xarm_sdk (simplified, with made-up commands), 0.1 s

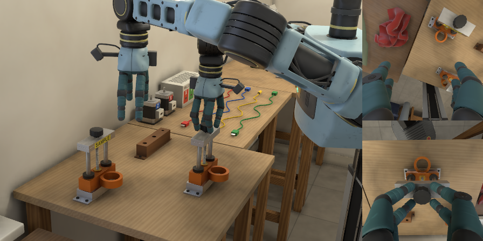R 350 -56 1027, 0 0 -100, 41 91 0, 26, tips 18 -21 131, 19 21 131, -19 21 131, -19 -21 131. L 524 112 1131, 0 0 -100, 0 -100 0, 112, tips 19 66 131, 19 -66 131, -19 -66 131, -19 66 131. Base. Camera 404 1100 1477, 1 -93 -36, -100 -3 4
right.set_servo_cartesian([350.3, -55.8, 1026.8, 179.9, -0.2, 156.1])
right.set_gripper_position(196)
right.move_thumb(18.4, -21.1, 130.9)
right.move_index(18.6, 20.8, 131.1)
right.move_middle(-18.6, 21.4, 130.8)
right.move_ring(-18.6, -21.4, 131.0)
left.set_servo_cartesian([523.7, 111.6, 1130.8, 180.0, 0.1, 0.0])
left.set_gripper_position(850)
left.move_thumb(18.6, 66.1, 131.0)
left.move_index(18.6, -66.1, 131.1)
left.move_middle(-18.6, -66.1, 131.1)
left.move_ring(-18.6, 66.1, 131.0)
base.move(0.0, 0.0, 0.0)

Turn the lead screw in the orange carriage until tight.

right.set_servo_cartesian([350.5, -55.8, 1026.8, 179.9, -0.2, 155.9])
right.set_gripper_position(84)
right.move_thumb(18.4, -11.1, 130.9)
right.move_index(18.6, 15.8, 131.1)
right.move_middle(-18.6, 11.4, 130.8)
right.move_ring(-18.6, -11.4, 131.0)
left.set_servo_cartesian([523.8, 111.6, 1130.8, 180.0, 0.2, 0.0])
base.move(-0.1, 0.0, 0.0)
